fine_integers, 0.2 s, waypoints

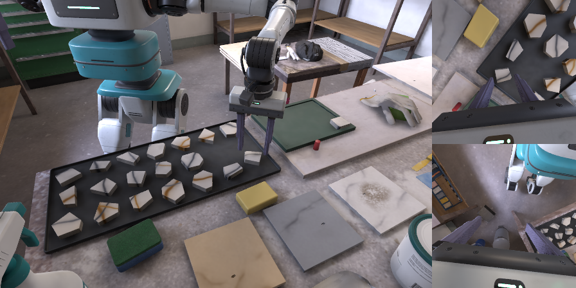R 321 -189 291, 0 0 -100, 0 100 0, 128. L 319 518 44, 0 0 -100, -10 -100 0, 59. Camera 870 540 508, -75 -17 -64, -21 98 -2
32129,-18869,29137,-4,31416,-4,12800,31863,51809,4396,31379,-1494,35,5894

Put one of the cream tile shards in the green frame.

32151,-18789,29138,184,31416,-7,12800,31872,51811,3204,31379,-1499,43,5793
